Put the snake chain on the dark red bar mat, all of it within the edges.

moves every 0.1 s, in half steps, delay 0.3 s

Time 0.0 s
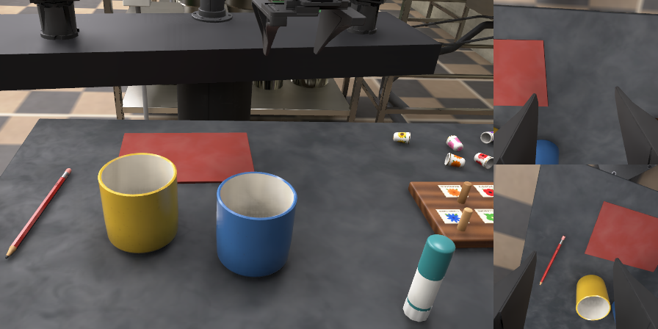C533 R447534401501600500598499522075 L523555411500600499598500520075

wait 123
R470498499500492500500 L495504470491512505500
R440496494498486499500 L490506440481526509495
R409496490498488499500 L485506410472538516500
R384496487500492500500 L481504379463546521494
R391496485498496499500 L479504362458550524500
R410496487498498499500 L483506357458552524494
R440498493 L485506359457552521500
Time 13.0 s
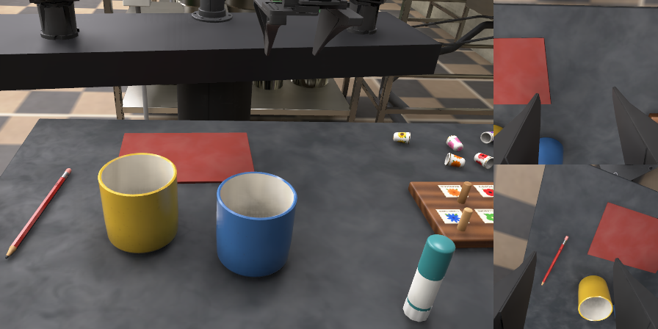C533 R443534400501600500597499523075 L523555409499600496599502515070

R464498498500496500500 L486508362457552521493
L486506366457552519500
L487506369457552519494
L486504371456552518500
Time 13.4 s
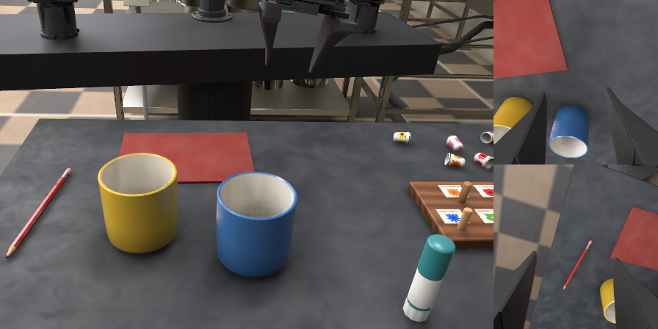C533 R429534397501600500598499520075 L521555393488597481599512496058

L487504374455554520495
L486502377455554520500
L485502379455554520497
L484502381455554520500
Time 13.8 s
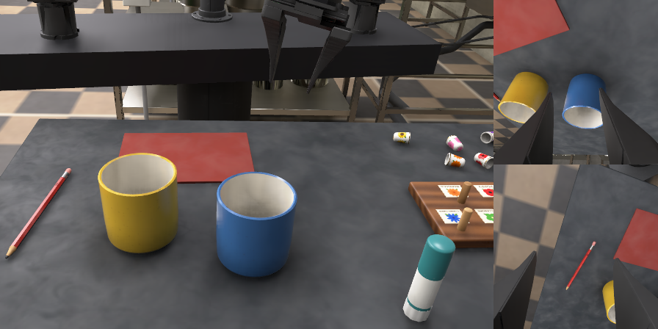C533 R427534397501600500598499521075 L520556378476592469595517475045

L485502385455552520500
L483504394455552520500
L485506401455552520500
L484506407453552520500
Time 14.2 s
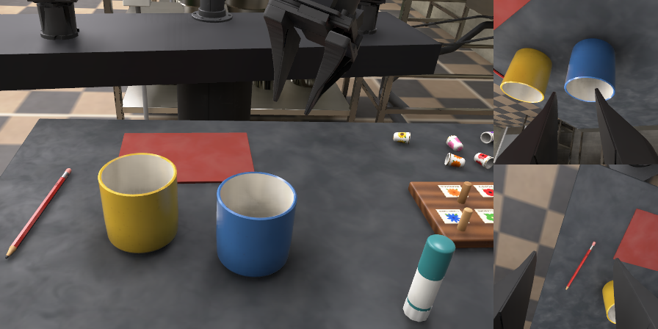C533 R427534397501600500598499522075 L519556364462584460587518454037

L485508410453554520500
L486508414453554520500
L487510421451552519500
L492516430453548520500
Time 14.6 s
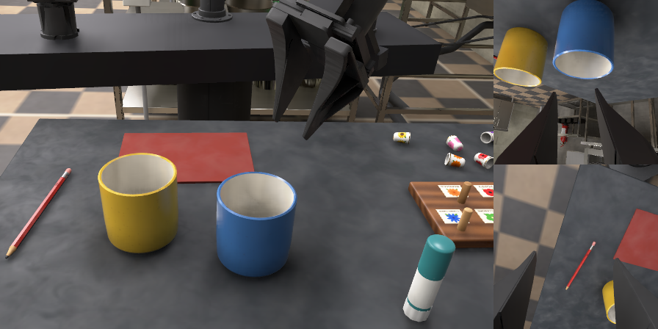C533 R427534397501600500598499522075 L518556352448573456575515436037

L497522440458544517500
L502530453466536514500
L504534465476528512500
L504528476
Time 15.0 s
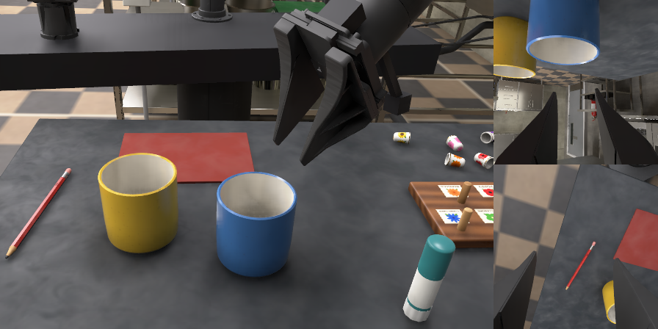C533 R427534397501600500598499522075 L517558343434561456560507420037

hold
hold
hold
L477504477491504505500
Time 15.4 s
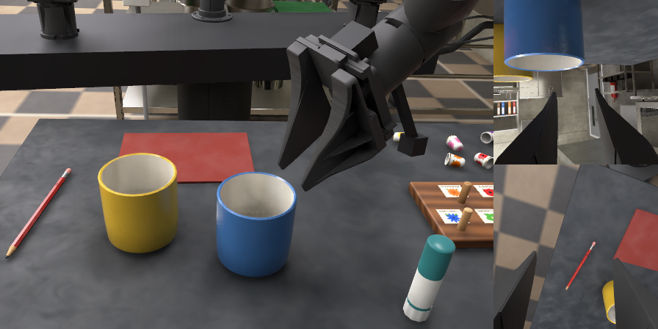C533 R427534397501600500598499522075 L518562339426553459550502413037

L458512465493502506500
L450524458491502507500
L449542457491502507500
L455568473497500503500
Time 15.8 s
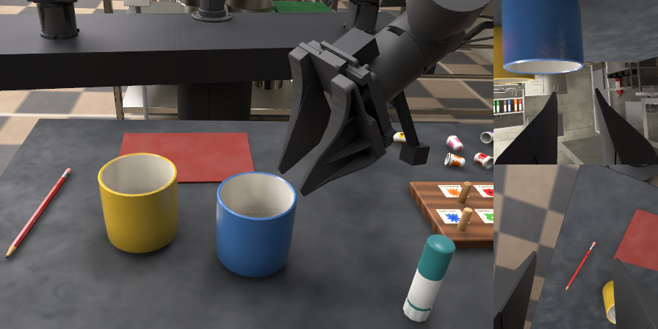C533 R427534397501600500598499522075 L517562338424552460547501412037

L464588487502500501500
L474590494504498500500
L485578494
L493554491503496499500
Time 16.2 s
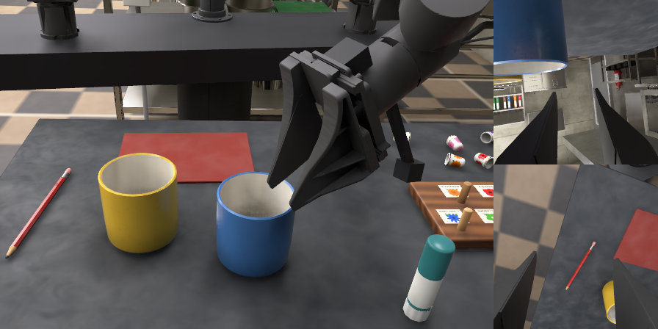C533 R427534397501600500598499522075 L513564333423548458547497412037

L493534491
hold
L493514491498498499463
hold
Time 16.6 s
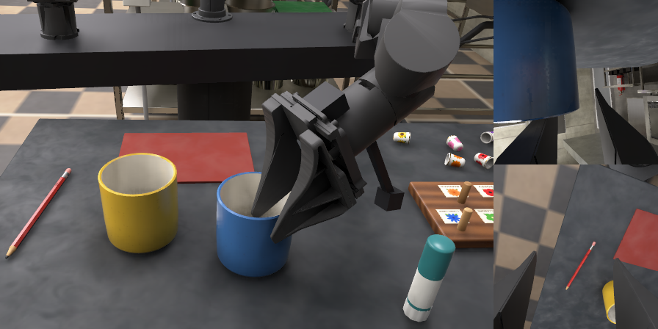C533 R427534397501600500598499522075 L510574333423549460546500411037

hold
hold
hold
hold
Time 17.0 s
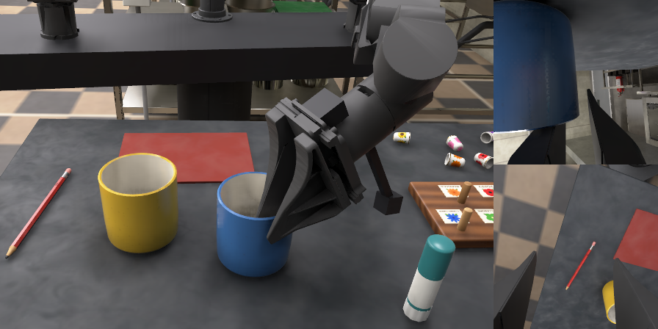C533 R427534397501600500598499522075 L510574333423550459547500412011

hold
L492470484490500502500
L493426475480498501500
L491390475469494491500
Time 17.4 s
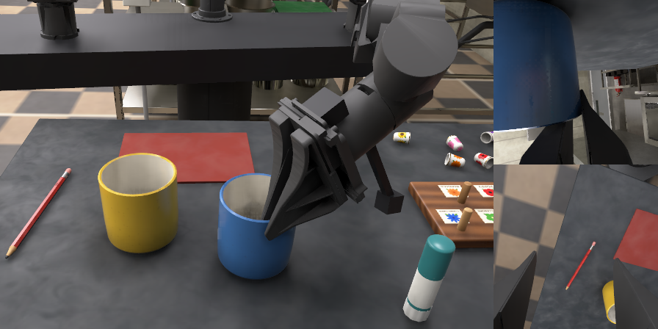C533 R427534397501600500598499522075 L510574333424550458547499412009

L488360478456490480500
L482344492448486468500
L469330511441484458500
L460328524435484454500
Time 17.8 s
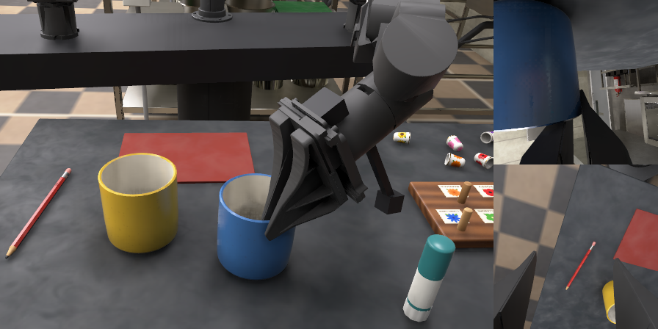C533 R427534397501600500598499522075 L511574332424550458548498412008

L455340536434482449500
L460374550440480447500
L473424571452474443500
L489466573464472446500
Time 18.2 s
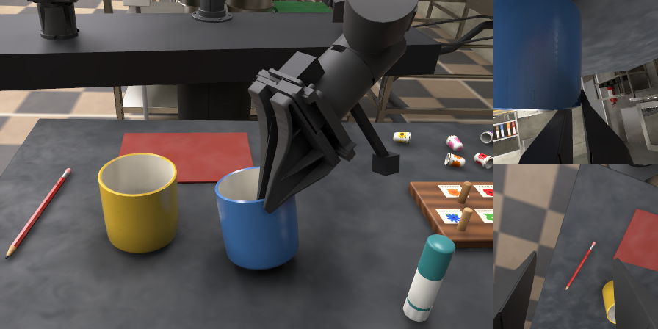C533 R427534397501600500598499522075 L509565337435557449550482416010

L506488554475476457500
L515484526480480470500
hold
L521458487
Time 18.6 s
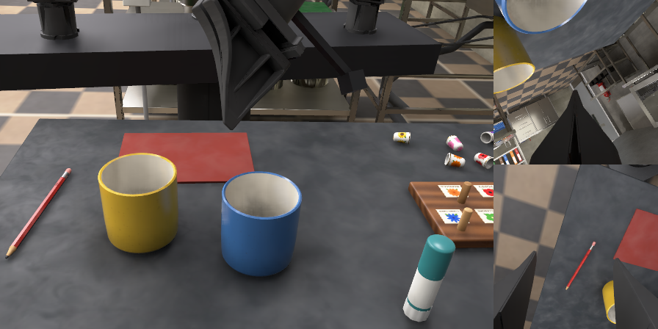C533 R427534397501600500598499522075 L500551347449555434548454425000

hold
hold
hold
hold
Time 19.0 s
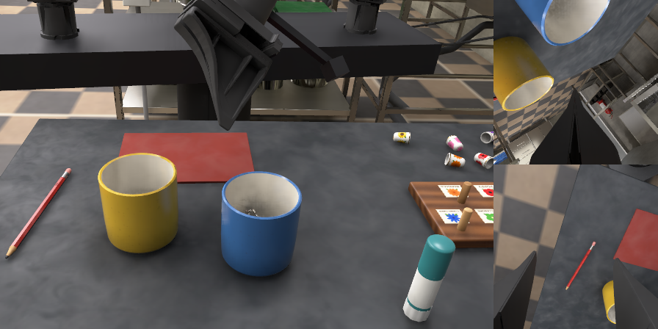C533 R427534397501600500598499522075 L501554351461559429546446430000

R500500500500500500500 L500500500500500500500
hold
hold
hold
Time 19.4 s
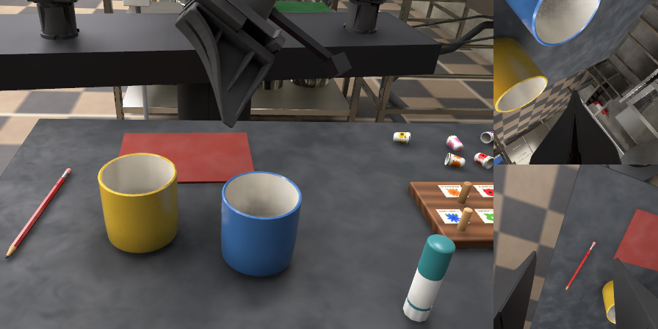C533 R427534397501600500598499522075 L501553351463558427547444432000

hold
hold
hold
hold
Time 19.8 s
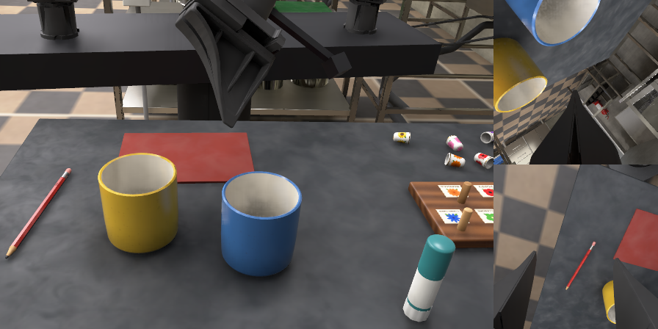C533 R427534397501600500598499522075 L501553351462558427547444431000

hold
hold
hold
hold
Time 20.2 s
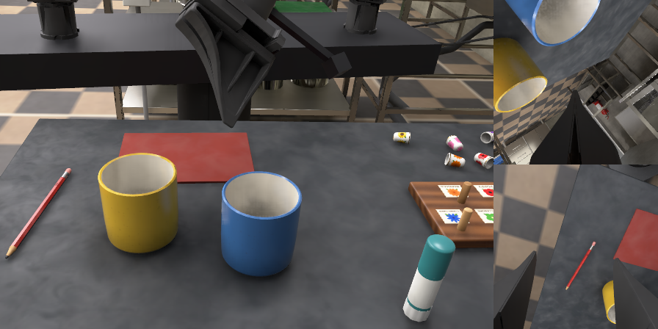C533 R427534397501600500598499522075 L501553351462558427547444431000

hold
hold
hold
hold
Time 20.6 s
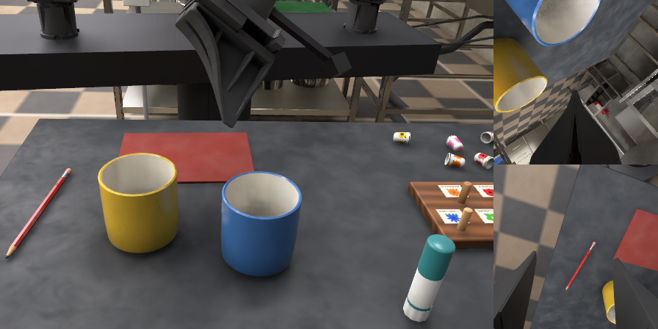C533 R427534397501600500598499522075 L501553351462558427547444431000

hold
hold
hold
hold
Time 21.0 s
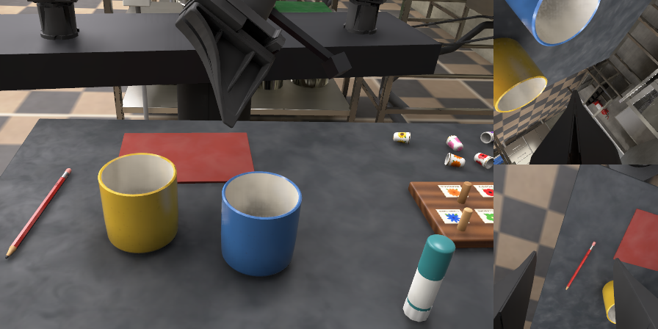C533 R427534397501600500598499522075 L501553351462558427547444431000

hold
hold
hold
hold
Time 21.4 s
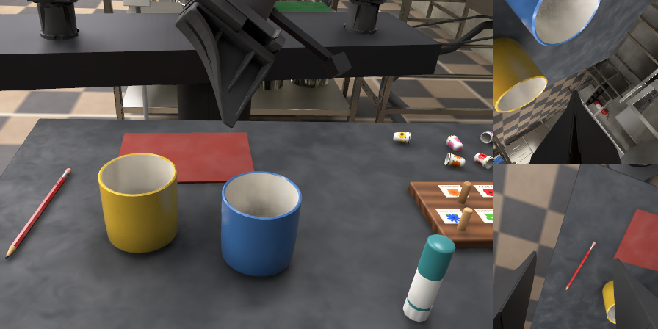C533 R427534397501600500598499522075 L501553351462558427547444431000

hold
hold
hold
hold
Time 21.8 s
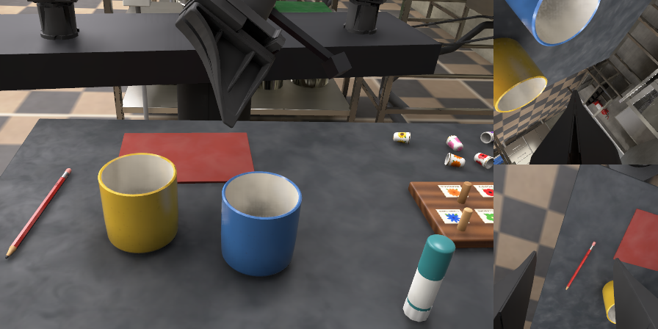C533 R427534397501600500598499522075 L501553351462558427547444431000

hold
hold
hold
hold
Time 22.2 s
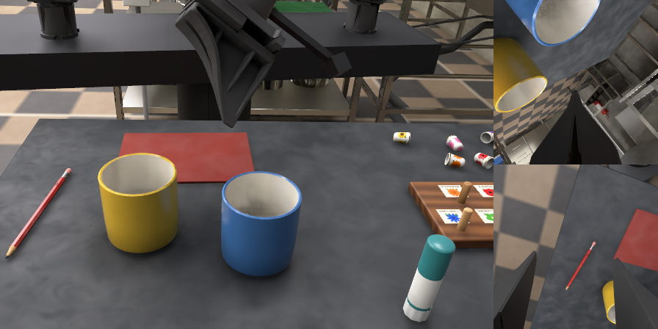C533 R427534397501600500598499522075 L501553351462558427547444431000

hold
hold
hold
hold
